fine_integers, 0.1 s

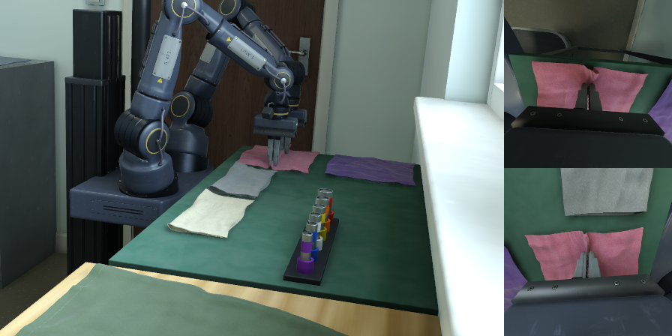R 381 -57 793, 0 0 -100, -100 0 0, 2. L 384 102 793, 0 -1 -100, 100 0 0, 2. Base. Camera 677 -1730 1206, -20 95 -25, 97 22 6
38110,-5688,79332,-22190,22182,30,220,38351,10204,79334,22218,22129,-31,238,0,0,0

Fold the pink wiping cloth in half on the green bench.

38105,-5766,79120,-22194,22200,51,0,38323,10231,79169,22246,22175,-16,428,-8,-14,0
